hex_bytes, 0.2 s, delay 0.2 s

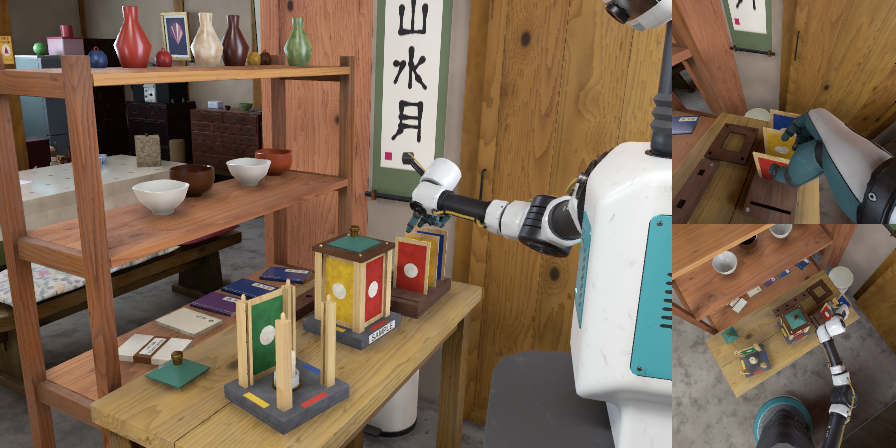R 211 425 1482, -42 85 32, 60 0 80, 25, tips 15 19 124, 16 75 125, 6 43 74, -10 40 66, -21 40 59. Base. Camera 640, 0 27 96, 100 -1 0

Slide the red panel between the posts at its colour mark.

80080483B800800800BEF80081F8008027ED803800800800800800800800800800800800800
